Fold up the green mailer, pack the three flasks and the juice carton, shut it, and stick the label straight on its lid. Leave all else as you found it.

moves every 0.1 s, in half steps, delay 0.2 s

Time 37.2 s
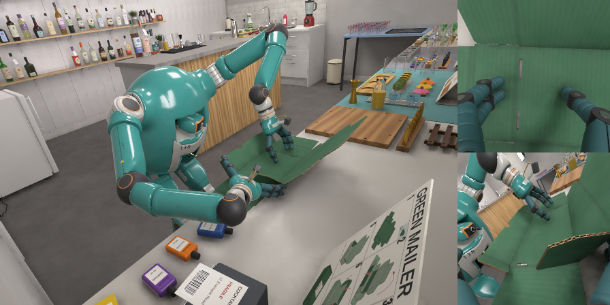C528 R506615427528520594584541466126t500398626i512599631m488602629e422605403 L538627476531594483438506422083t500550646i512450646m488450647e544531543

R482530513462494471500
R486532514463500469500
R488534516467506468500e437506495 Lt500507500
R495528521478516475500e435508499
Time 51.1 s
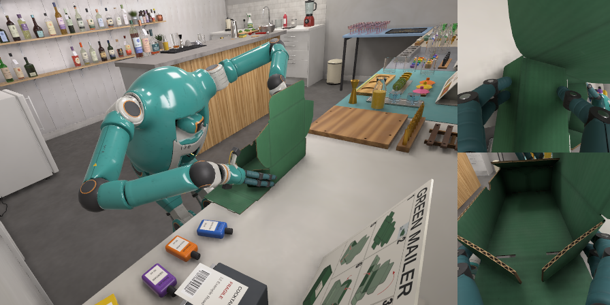C528 R506624440559547566575498434126t500408634i512581641m488580643e397605399 L547613480511567426451439438067t500543645i512461646m488457647e549551593

L502512498512498486500
L501516496515498480500
L503520495517498479500t500494500i500503500m500507500e510490458
L503524495518498473500
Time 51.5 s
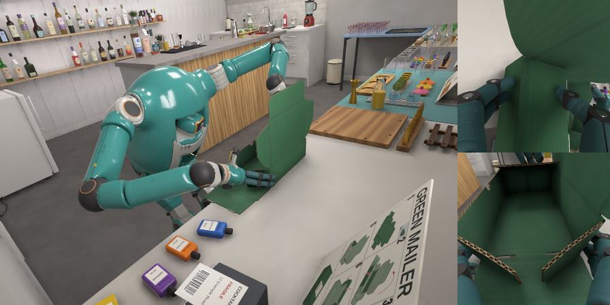C528 R506624440559547566575498434126t500408634i512581641m488580643e397605399 L547614480515569429448445435061t500540645i512464646m488459646e550551591

L505526495521494465500t500494500i500504500m500506500
L508524497519494467500m500505500
Rt500509505m500484506 L508518499514496474500t500494499i500504499m500506499
L507514503513496478500i500504499m500506499
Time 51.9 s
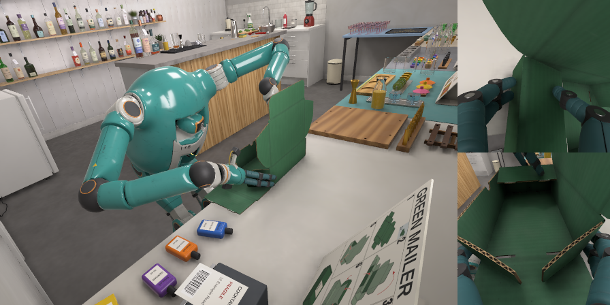C528 R506624440559547566575498434126t500408634i512581641m488580643e397605399 L547618479534573441439469427053t500536645i512467647m488464647e553550577

L507514505513496478500t500495500i500504500
L509512505509496480500t500495500i500503500
L509508505508498485500t500495500i500503500m500504500
L509506507508498487500t500495499i500503499m500504500
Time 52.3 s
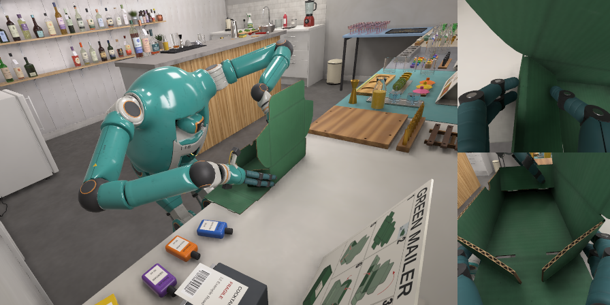C528 R506624440559547566575498434126t500408633i512581641m488580643e397605399 L548620479545572447437484424045t500532645i512471646m488469646e554551570

L509506507506498487500i500503500
L509506505506498487500t500495499i500503500m500503500
L507504505506498487500
L507504505505498489500t500495500i500502500m500502500
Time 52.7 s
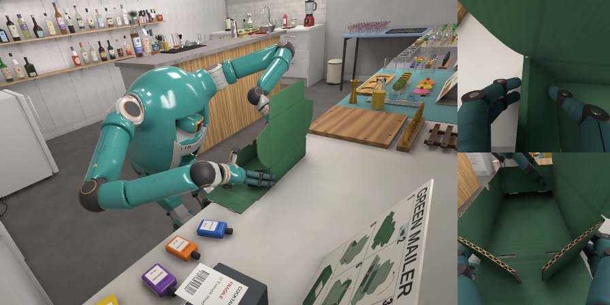C528 R506624440559547566575498434126t500408633i512581641m488580643e398605399 L550621480553569451436494423039t500530645i512474646m488473646e555552566

hold
Lt500494499i500502500m500502500
R500500500500500500500 L500500500500500500500t500493499i500503500m500503500
Lt500492499i500504500m500504500
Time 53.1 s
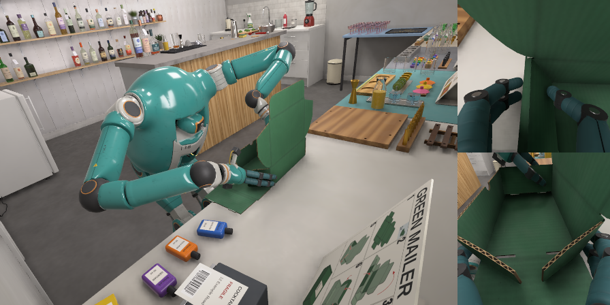C528 R506624440559547566575498434126t500408633i512581641m488580643e398605399 L550622480558566453437501423035t500528645i512477646m488475646e555552563

Lt500492498i500505499m500505499
Lt500492498i500507498m500505499
Lt500491498i500508498m500506499
Ri500493503m500484506 Lt500491498i500508498m500506499
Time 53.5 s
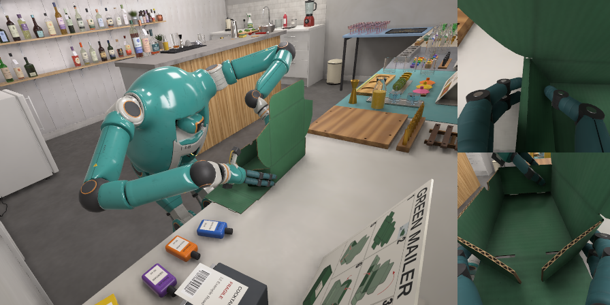C528 R506624440559547566575498434126t500407633i512581642m488579643e398605399 L550622480558566453436501423028t500524645i512478646m488478646e555552563

Lt500491498i500509498m500507499
Lt500491497i500510497m500508498
Lt500491497i500511497m500508498
Lt500491497i500511497m500509498
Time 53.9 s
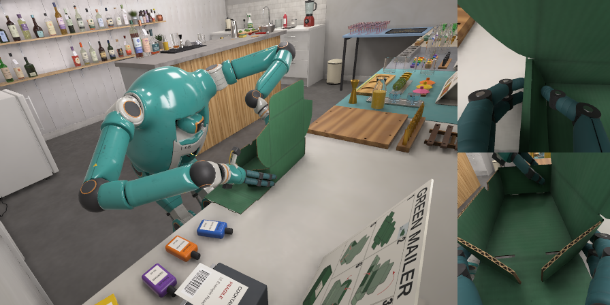C528 R506624440559547566575498434126t500407633i512581642m488579643e397605399 L551622480558566453437501423019t500518644i512482645m488482645e555552563

L502500502501500496500t500491497i500511497m500509497
L505502503505500491500t500491497i500512496m500510497
L502502502503502492500t500490496i500512496m500509497
Lt500490497i500511497m500508498
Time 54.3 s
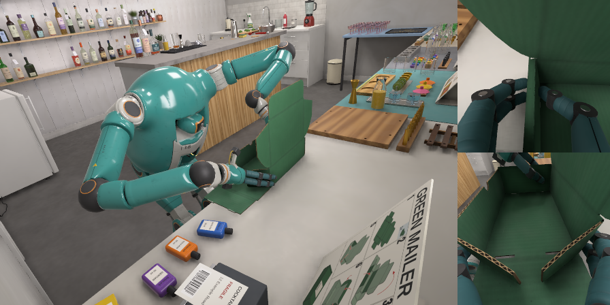C528 R506624440559547566575498434126t500407633i512581642m488579644e397605399 L551622481560566454437502422010t500513643i512486645m488486644e555552563

L498498500500500500500t500490496i500512496m500508497
L500496498t500489495i500513495m500509497
Lt500487494i500514494m500511496
L500498498i500515494
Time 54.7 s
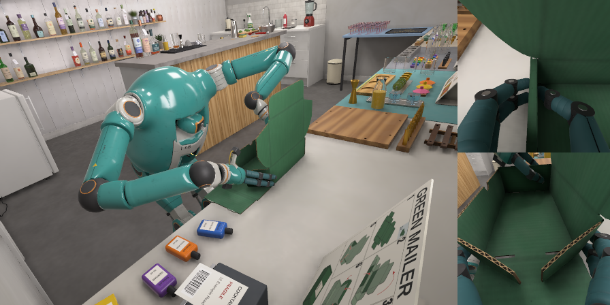C528 R506624440559547566575498434126t500407633i512581642m488579644e397605399 L552622481562564455437506423004t500511643i512489645m488489644e555553562

Lt500486494m500512496
hold
Lt500485493i500515493m500512495
hold
Rt500508505i500496502m500488504 Lt500487494i500515494
Rt500503502i500498501m500495502 L500508500495502495500t500489495i500513495m500510496
Rt500499500i500501500m500501500 L500520500492502489500t500490496i500512495m500508497
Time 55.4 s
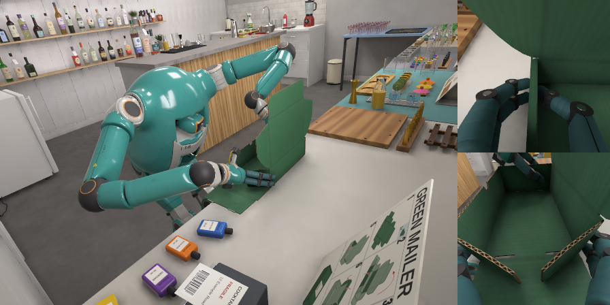C528 R506624440559547566575498434126t500407633i512581642m488579644e397605399 L552621481562564455437506422004t500510643i512489645m488490645e555552562

Rt500498498i500502499m500502499 L500522500495500491500t500493497i500510496m500506498
Rt500497497i500503498m500503498 L500526500
Rt500496496i500503497m500503497 L500526502
R502500498t500495495i500517489m500520486 Lt500492497i500508497m500506498
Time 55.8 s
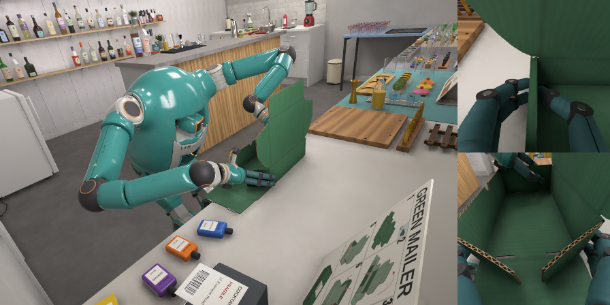C528 R506624440559547566575498434126t500405632i512583641m488581643e397605399 L552623481565558452437506422004t500511643i512489645m488490645e556556561

R486496484498500502500t500495496i500518489m500520487
R467492468495500505500m500515490
R462484459482498517500
R461478457470496529500i500501499
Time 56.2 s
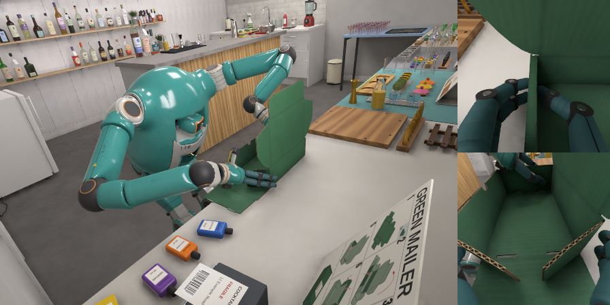C528 R504623439558547566575498434126t500400626i512597632m488597632e396605399 L552623481565559452437506423004t500511643i512489645m488489645e556556561

R465476456464498533500
R468478458464500533500
R480486473477500522500
R495496491491498509500
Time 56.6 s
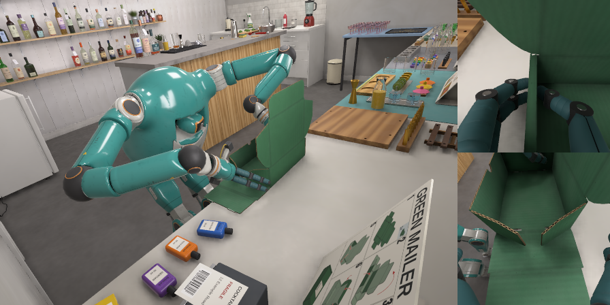C528 R495619430547569555576499436126t500398625i512602629m488601629e394591395 L552623481564560452437506423004t500510643i512488646m488489645e556556561

hold
R502500500500500500500i500501499
hold
hold
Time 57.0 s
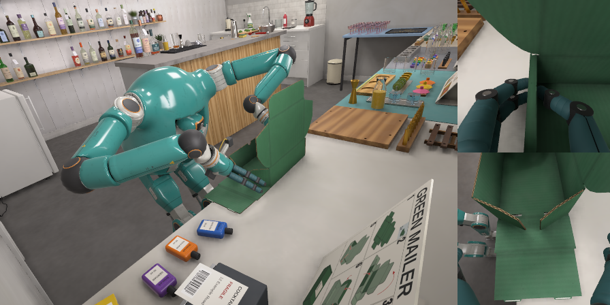C528 R492618426539579547577500436126t500398625i512601629m488601629e396586394 L552623481564560452437506423004t500510643i512488646m488489645e556556561

Rt500503503i500498502m500498502
Rt500511510i500490508m500489508
Rt500520516i500480514m500479514
Rt500523516i500476514m500477514
Rt500517511i500482510m500482510
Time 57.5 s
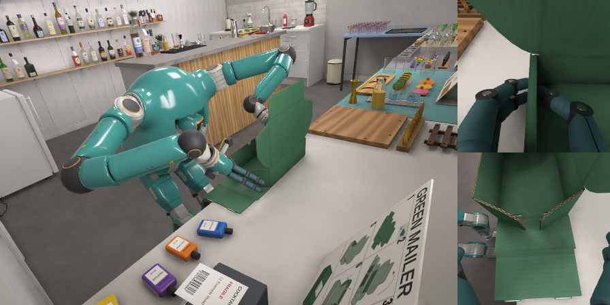C528 R492618426540579547577500436126t500404632i512596634m488595634e396586394 L552623481564560452437506423004t500510643i512488646m488489645e556556561

Ri500490505
hold
hold
R512506514491498507500t500504500i500496500m500495500
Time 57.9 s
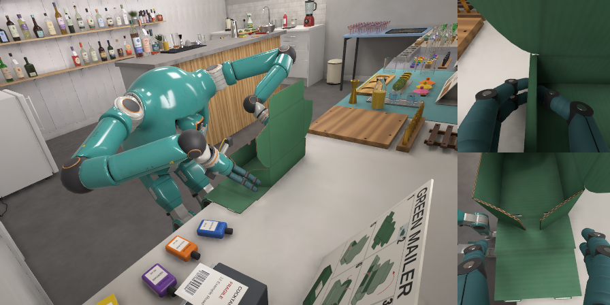C528 R492618426540579547577500436126t500423645i512576646m488576646e396586394 L552623481564560452437506423004t500510643i512488646m488489645e556556561

R524510529484498514500t500512500i500487500m500487500
R531508536484500512500i500488500m500488500
R529506534487500510500t500509500i500495500m500495500
R529504534t500500499i500497500m500497500
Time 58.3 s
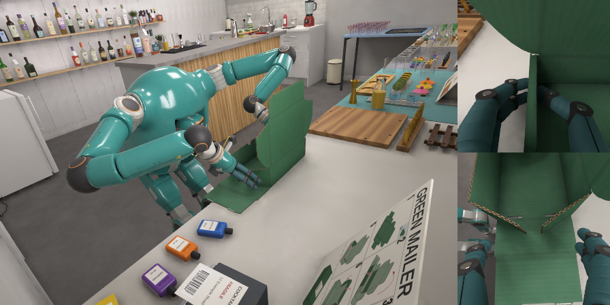C528 R495619430535583543577500437121t500430646i512569647m488568647e402585394 L552623481564560452437506423004t500510643i512488646m488489645e556556561

R531502536496500503500t500499500
R532504540496500503500t500501500i500497500
R535504544t500501500m500498500e548500509
R539504549t500508501i500494501m500494501
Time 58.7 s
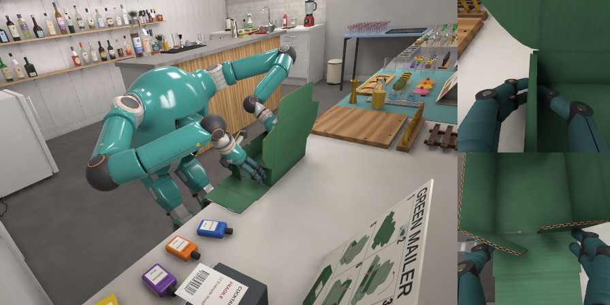C528 R501620438531588536577500436108t500436646i512562647m488561647e416586396 L552624481564560452437506423004t500510643i512488646m488489645e556556561

R541504549t500512501i500491501m500490501
R539504549t500509501i500493501m500492501
R537504543500500500500t500503500i500499500m500498500
R524504525t500498500i500503500m500503500
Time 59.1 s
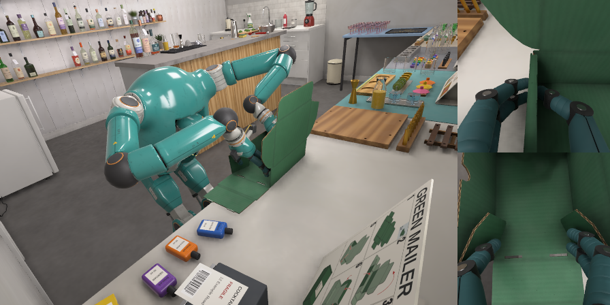C528 R509621448530588536577500436090t500446647i512553648m488553647e427587399 L552624481564560452437506423005t500511643i512488646m488489645e556556561

R505500503t500495499i500505499m500505499
R480496471t500495499i500505499
R457490441t500495499m500503499
R447482429i500503500m500503500
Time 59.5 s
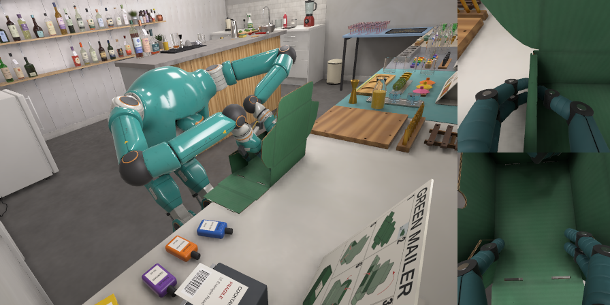C528 R513621453530588536577500437090t500446647i512554648m488554647e431588400 L552624481564560452437506423005t500511643i512488646m488489645e556556561

R445476427498500502500t500497500i500503500
R443468427497500505500
R448466433497500505500t500497500i500503500m500502500e442462488
R468478458
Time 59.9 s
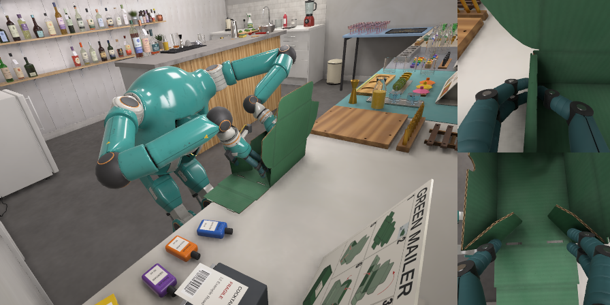C528 R502617439530588536577499436099t500442646i512557647m488558647e416584395 L552624481564560452437506423005t500511643i512488646m488489645e556556561

R490494485
Ri500500499
hold
hold
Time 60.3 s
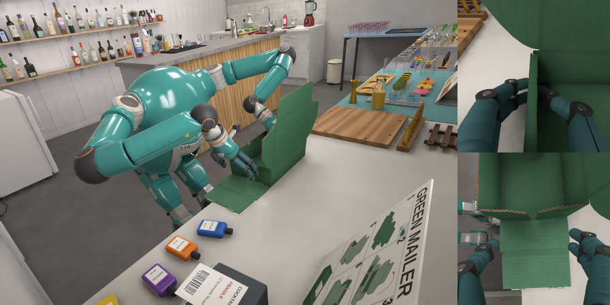C528 R494612430529589534577500436103t500439646i512560647m488560647e408579394 L552624481564560452437506423005t500511643i512488646m488489645e556556561

hold
R504502499
R504502497
R504502497
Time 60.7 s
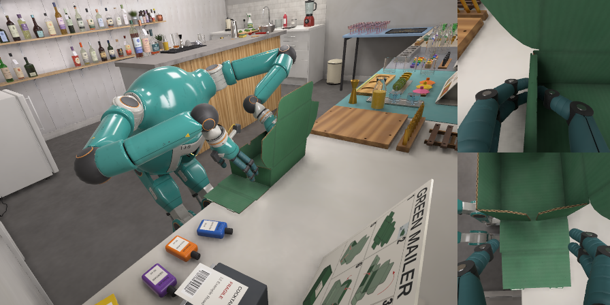C528 R494612429528590534577500436103t500439646i512559646m488560647e408579394 L552624481564560452437506423005t500511643i512488646m488489645e556556561

hold
hold
R480502489510522515500t500504499i500495500m500497499
R461504479520544527500t500512499i500487500m500489499
R454506474523550531500i500487500m500488500
